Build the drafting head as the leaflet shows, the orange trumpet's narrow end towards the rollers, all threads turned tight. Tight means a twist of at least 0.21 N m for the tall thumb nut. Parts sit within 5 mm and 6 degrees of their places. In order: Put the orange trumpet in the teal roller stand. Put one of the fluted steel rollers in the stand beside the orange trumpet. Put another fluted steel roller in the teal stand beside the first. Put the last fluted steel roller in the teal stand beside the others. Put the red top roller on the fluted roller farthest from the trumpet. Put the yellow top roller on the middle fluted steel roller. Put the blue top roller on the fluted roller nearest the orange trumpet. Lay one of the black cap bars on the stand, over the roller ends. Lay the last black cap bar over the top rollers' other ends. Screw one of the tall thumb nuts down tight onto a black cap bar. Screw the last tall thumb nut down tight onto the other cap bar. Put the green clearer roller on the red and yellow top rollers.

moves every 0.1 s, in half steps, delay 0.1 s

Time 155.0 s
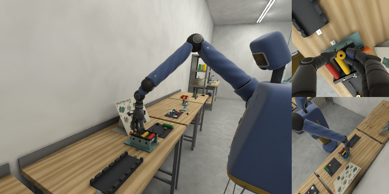C512 R493616494500600501450500586032t500472676i515527678m485527678e582458508

hold
R501498498500500500500
hold
hold
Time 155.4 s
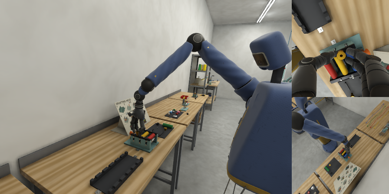C512 R493616494500600500445500583032t500472676i515527678m485527678e582458508

R502496497500502500500t500508500i500492500m500492500
Rt500512500i500488500m500488500e498512520
R501498498500506500500t500512500i500488500m500488500e498516530
R501500496500512500500t500501499i500499499m500499499e497522535
